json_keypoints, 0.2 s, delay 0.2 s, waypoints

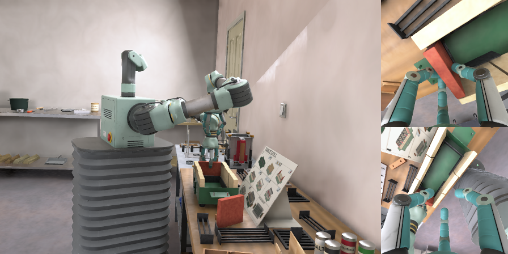R 386 -139 310, 0 1 -100, -94 34 1, 47, tips 0 -32 147, 27 16 146, -27 15 146. L 484 24 110, -1 -1 -100, -40 -92 1, 19, tips 0 25 147, 8 -11 143, -8 -11 143. Base. Camera -407 -1440 517, 46 88 -12, 89 -46 4
{"right": {"points": [386.1, -139.6, 429.6, 417.0, -150.0, 309.4, 354.2, -127.3, 309.8], "thumb": [0.0, -31.7, 146.5], "index": [27.3, 16.1, 146.3], "middle": [-26.8, 15.4, 146.1]}, "left": {"points": [485.1, 25.8, 230.0, 476.7, 6.5, 110.3, 492.1, 42.1, 109.8], "thumb": [0.0, 24.7, 147.1], "index": [7.8, -11.2, 142.5], "middle": [-8.3, -11.2, 142.7]}, "base": [0.0, 0.0, 0.000]}

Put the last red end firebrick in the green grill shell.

{"right": {"points": [386.8, -138.0, 430.0, 417.5, -150.0, 309.9, 354.4, -127.1, 310.2], "index": [27.4, 16.0, 146.2], "middle": [-27.1, 15.5, 146.1]}, "left": {"points": [486.5, 25.5, 230.8, 471.2, -7.0, 111.6, 497.7, 54.2, 110.1], "thumb": [0.0, 32.4, 146.2], "index": [27.5, -15.6, 146.8], "middle": [-27.6, -15.6, 146.3]}, "base": [0.1, 0.2, 0.001]}
